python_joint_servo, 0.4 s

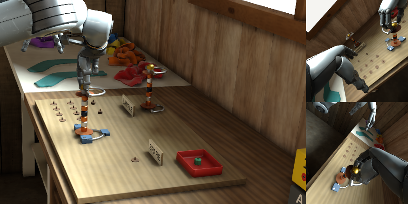R joints 104 54 -92 109 118 -40 -17, 517 49 189, -1 0 -100, 13 99 0, 27, tips 17 25 124, 25 69 125, 6 69 124, -13 41 66. L joints 14 39 16 144 52 -115 23, 441 300 240, -1 0 -100, -99 16 1, 96, tips 17 13 122, 29 -106 123, 6 -107 125, -18 -107 121. Torso joints 670. Base. Camera 116 -1359 630, 39 87 -32, 92 -39 7
right.servo_j([1.814, 0.945, -1.607, 1.902, 2.066, -0.702, -0.290])
right.gripper.move(0.027)
right.move_thumb(0.017, 0.025, 0.124)
right.move_index(0.025, 0.069, 0.125)
right.move_middle(0.006, 0.069, 0.124)
right.move_ring(-0.013, 0.041, 0.066)
left.servo_j([0.248, 0.683, 0.282, 2.507, 0.904, -2.011, 0.400])
left.gripper.move(0.096)
left.move_thumb(0.017, 0.013, 0.122)
left.move_index(0.029, -0.106, 0.123)
left.move_middle(0.006, -0.107, 0.125)
left.move_ring(-0.018, -0.107, 0.121)
torso.move(0.670)
base.move(0.000, 0.000, 0.000)

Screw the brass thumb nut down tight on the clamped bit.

right.servo_j([1.837, 0.951, -1.640, 1.925, 2.028, -0.666, -0.210])
right.gripper.move(0.017)
right.move_thumb(0.017, 0.030, 0.124)
right.move_index(0.025, 0.063, 0.125)
right.move_middle(0.006, 0.065, 0.124)
left.servo_j([0.248, 0.683, 0.281, 2.507, 0.903, -2.011, 0.401])
